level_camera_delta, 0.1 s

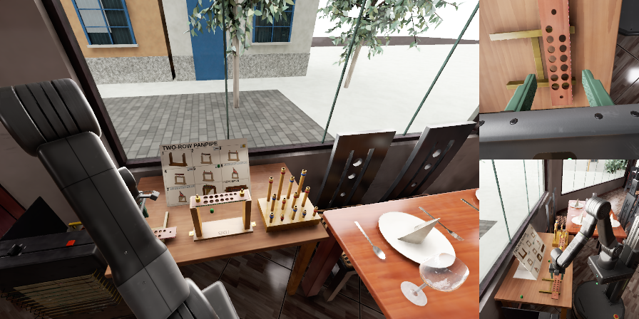R -383 647 465, 3 100 1, 18 0 -98, 62. Base. Camera 766, 0 59 81, 100 0 0

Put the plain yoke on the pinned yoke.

R498514500499500503500 B500500500
